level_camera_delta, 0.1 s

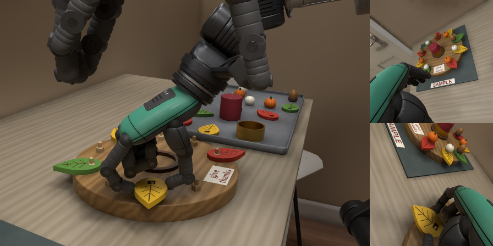R -30 250 451, 4 100 -2, -97 4 -22, 23, tips 16 21 107, 17 73 108, 6 45 62, -10 43 56, -22 42 51. L -7 50 261, 0 100 0, 100 0 -7, 96, tips 15 12 123, 21 -106 124, 4 -106 125, -13 -107 122, -28 -104 102. Base. Camera 282, 2 32 95, 100 -6 0

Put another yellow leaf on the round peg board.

R501503500500500500485t500506498i500494498m500500500r500500500l501500501 L500500500 B500500500
